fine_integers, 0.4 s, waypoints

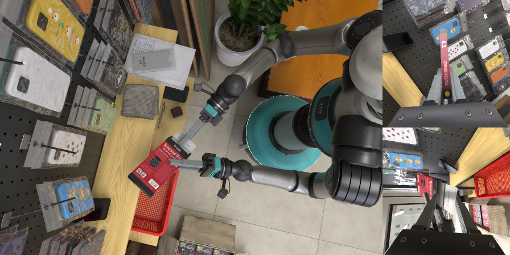R 431 161 152, 49 85 -21, -11 -18 -98, 44. L 450 235 193, 95 11 30, -23 -41 88, 16. Camera 391 213 1002, 3 -12 -99, -98 -22 -1
43125,16073,15240,-17331,4714,-3703,4355,44965,23528,19312,11890,9027,17461,1641

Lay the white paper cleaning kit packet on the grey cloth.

43084,16035,14880,-17329,4715,-3704,2607,45310,24220,17917,11704,10485,16229,22
